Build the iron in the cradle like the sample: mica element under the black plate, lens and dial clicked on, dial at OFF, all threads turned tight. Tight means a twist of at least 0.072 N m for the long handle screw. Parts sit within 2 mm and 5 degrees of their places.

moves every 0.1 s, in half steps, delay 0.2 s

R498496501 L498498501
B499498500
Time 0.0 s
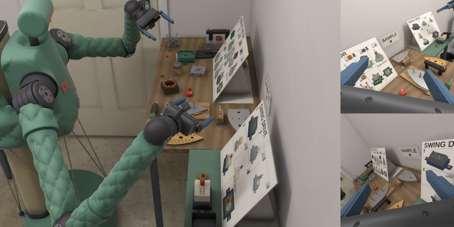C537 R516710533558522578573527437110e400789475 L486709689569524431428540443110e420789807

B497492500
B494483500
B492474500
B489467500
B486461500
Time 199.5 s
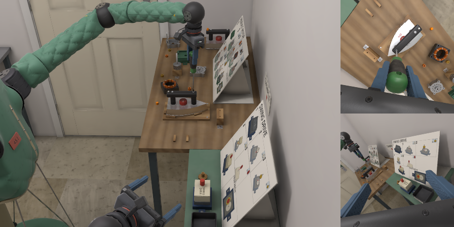C537 R487709440559522578573527437110e371789382 L515721634495600498455500589031e415692705

L497504503500546500500
L497504503500528500500
hold
hold
L498496501
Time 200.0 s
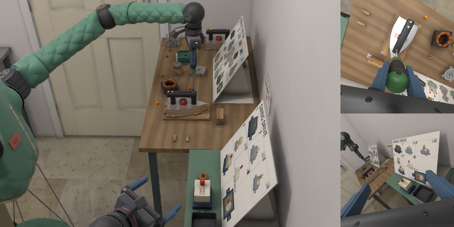C537 R487710440559522578573527437110e371789382 L515721634495600500487500599031e416694705

L498490501500494500500
L489490501500460500500e499488496
L477490502500424500500
L459492506500408500500
L451498508500406500500
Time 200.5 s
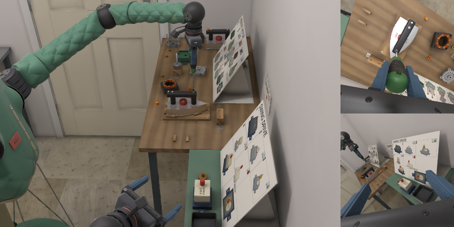C537 R487710440559522578573527437110e371789382 L515720634495600499482500598031e415693705

L445498507498406500500e468496529
L438498507498404500500e461492532
L438496507498404500500e462492530
L445496507498406500500e470496523
L459496506500406502500e478492515
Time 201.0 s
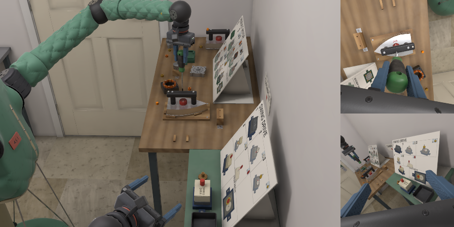C537 R487709440559522578573527437110e371789382 L502720635498600496409500541031e404690714

L472498505500402502500e486490507
L487502503500406500500e494488501
L495502503500412500500e499488496
L497500503500444500500
L497500503500482500500
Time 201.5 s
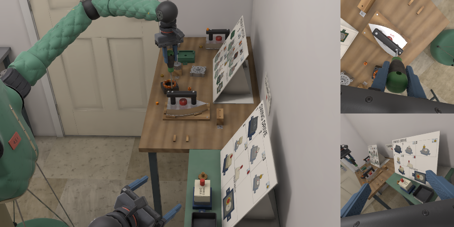C537 R487710440559522578573527437110e371789382 L492720636503600495411500454031e396687720

hold
hold
L500502500500524502500
L500504498500542500500
L498508500500530500500
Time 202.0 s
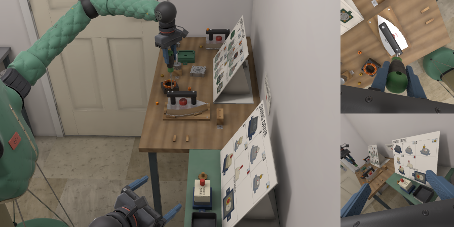C537 R487710440559522578573527437110e371789382 L492720636504600496425500433031e395686720

L498512500498516500500
L498514501498516500500
L500514502498522500500
L500514502498528500500
L500514500500530500500e512508495
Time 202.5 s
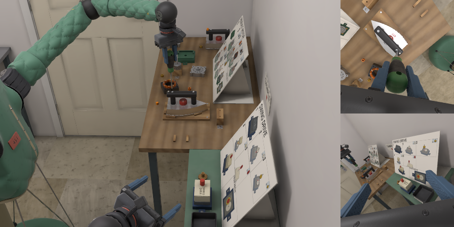C537 R487709440559522578573527437110e371789382 L492720636503600496411501454031e396688720

L498512501500528500500e510506494
L497510503500526500500e512508495
L497510503500522500500e512510495
L498510501500514500500
L498510501500512500500
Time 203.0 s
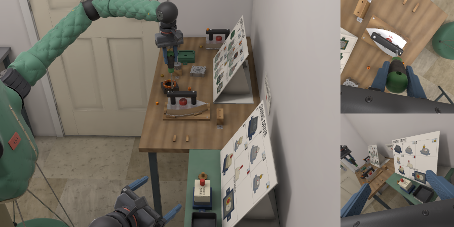C537 R487710440559522578573527437110e371789382 L493721636502600494403500477031e397689720

L498510501500512500500
L497510503500510500500
L499510504500510500500
L499510504500512500500
L498510501502510500500
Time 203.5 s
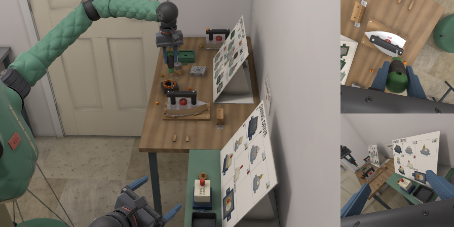C537 R487710440559522578573527437110e371789382 L492721636501600494401500487031e397690720

L498498501500500500500
hold
hold
hold
hold
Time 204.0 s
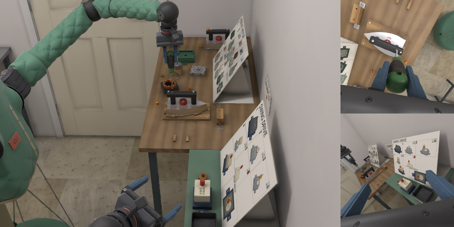C537 R487710440559522578573527437110e371789382 L493721636500600494400500490031e397690720

L498502501
L498504501500502500500
L497506503500510500500
L497506503500518500500
L499506504500522500500
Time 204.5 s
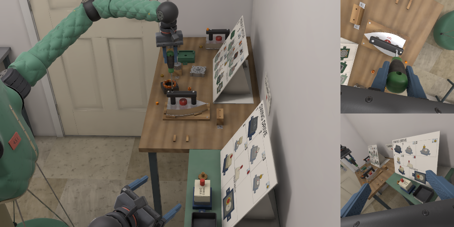C537 R487709440559522578573527437110e371789382 L492721636501600494400500492031e397690720

L500506502500522500500
L500506502500514500500
hold
hold
L496494501498502500507
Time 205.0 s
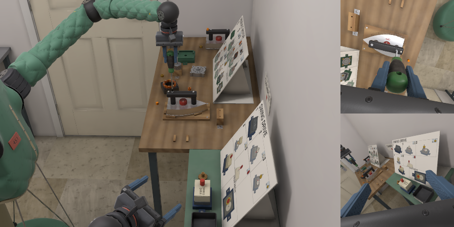C537 R487709440559522578573527437110e371789382 L492721636500600494400500507031e398691719

L492486498
L478494490491500502500
L465510483483500502500e488518516
L456534477473500502500e479532526
L453552472467500502500
L450566469456500504500
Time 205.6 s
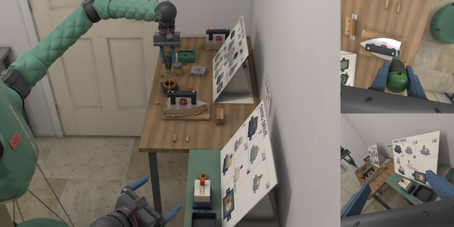C537 R487710440559522578573527437110e371789382 L489721633499599488400500508032e395693722

L447568466452502505500
L447566466453502505500
L450562469458500504500
L459556475467500502500e468546523
L466552481477500502500
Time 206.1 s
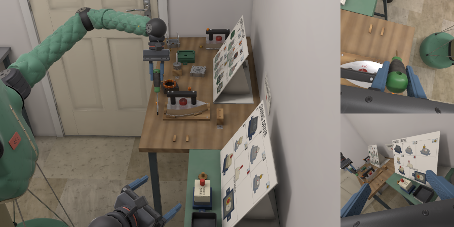C537 R487709440559522578573527437110e371789382 L475738624496587452400500509032e384710733

L478546488487500501500
L489544495494500501500
L498532501
L497526503
L498520508504500499500
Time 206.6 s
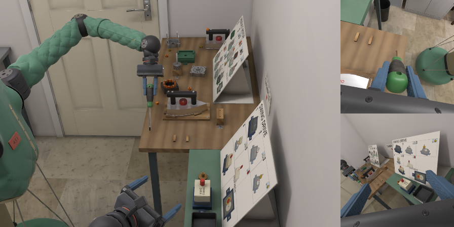C537 R487709440559522578573527437110e371789382 L468752619495577436400500509032e376719738

L500520516511500499500
L501528529521500499500
L501538539530500497500
L502546544536500497500
L503552546540500496500e519484490
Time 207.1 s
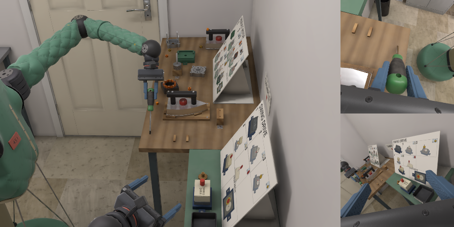C537 R487709440559522578573527437110e371789382 L468760623495581442400500509032e376720738

L502556544542500496500
L501560539542500496500
L502558533540500496500
L502552527536500497500
L500542518528500497500
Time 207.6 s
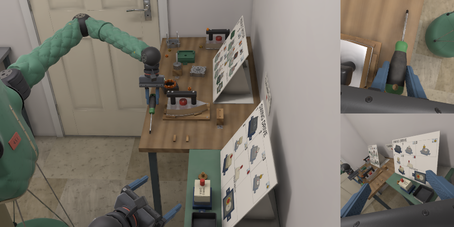C537 R487709440559522578573527437110e371789382 L469775634498596473400500509032e379718737

L499534512521500497500e529494484
L498526508517500498500
L499516506513500499500
L499508504
hold
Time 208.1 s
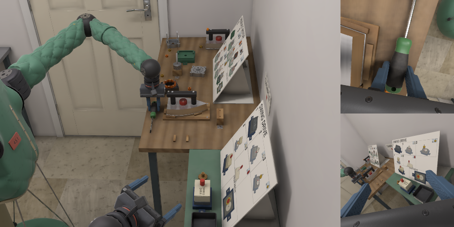C537 R487709440559522578573527437110e371789382 L470786639500600497400500508032e385717734

hold
L500498502
hold
hold
hold
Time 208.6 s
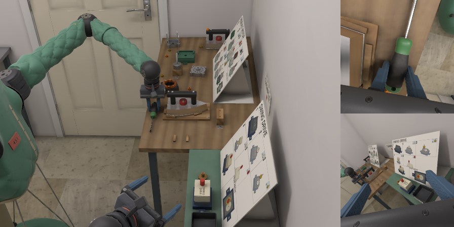C537 R487710440559522578573527437110e371789382 L470787639500600500400500509032e386716733

L498498501498500500514
hold
L498498501500500500500
hold
hold
hold
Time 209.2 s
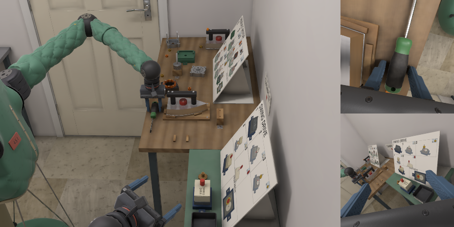C537 R487709440559522578573527437110e371789382 L470787639500600499400500509046e386717733

hold
L497486503
L497470505
L497460514490494498500
L499458522479490495497
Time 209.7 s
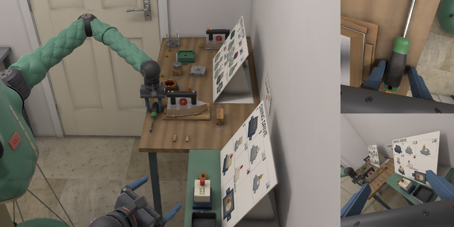C537 R487710440559522578573527437110e371789382 L470786639500600499400500509046e386716733

L500468535467484492500
L498478543459480492497
L496486549450476492500
L498488549444476492497
L499490547448478495500
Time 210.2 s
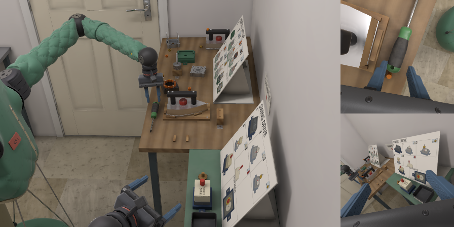C537 R487709440559522578573527437110e371789382 L470777646506597478400506497040e370720741

L499490545453480497497
L499492537461484499500
L500498533469488499496
L501504521480494499500
L501510511487496501500
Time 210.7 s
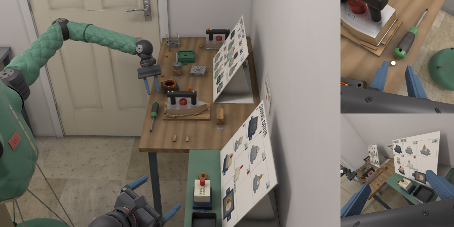C537 R487709440559522578573527437110e371789382 L470775658518578440403503475034e346728748

L501506502494498501500
hold
hold
hold
hold
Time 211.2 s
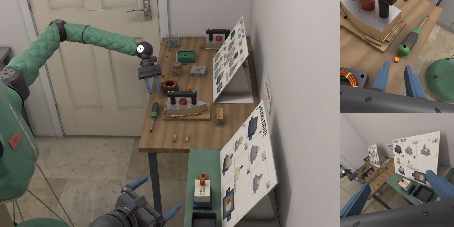C537 R487709440559522578573527437110e371789382 L470777662521571432404500471030e343729749

hold
L499498498
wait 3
L500508490
Re505502503 L505518479e528494495
L509526471
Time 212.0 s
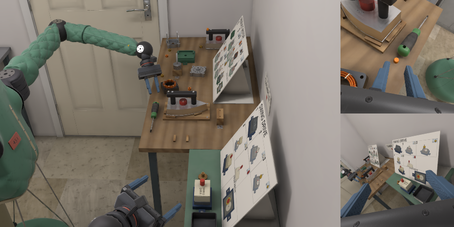C537 R487709440559522578573527437110e371789382 L470777661521571432404500471030e343729749

L509528471
L504526474
L502516482
L501512488
L501510488
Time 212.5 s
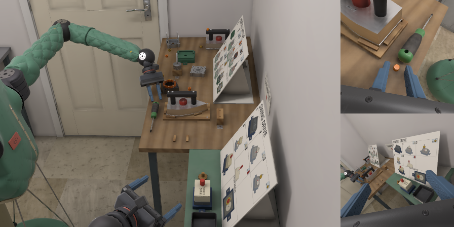C537 R487710440559522578573527437110e371789382 L473784654520571432404500471030e349729748

hold
hold
hold
hold
hold
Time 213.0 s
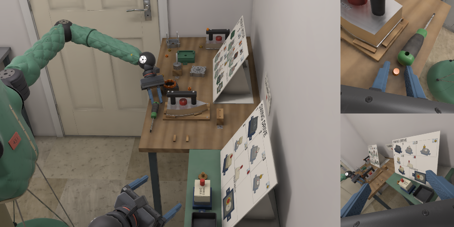C537 R487709440559522578573527437110e371789382 L473786652521571432404500471030e351730747

hold
L500498502
hold
hold
L498498500500500500470
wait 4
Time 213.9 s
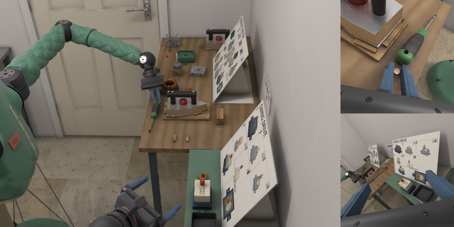C537 R487709440559522578573527437110e371789382 L473786652521571432404500471013e351730747

hold
L500484500500498500500
L500468498500496500500
L503450497500490500500
L506436493500482500500
L511420490500470500500
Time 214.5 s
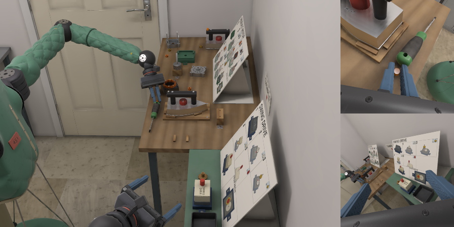C537 R487709440559522578573527437110e371789382 L474783652522571433405500469013e350729747

L515414489500460500500
L516410485500452500500
L521408482500446498500e514472495
L528424472500448498500
L536438462500452500500
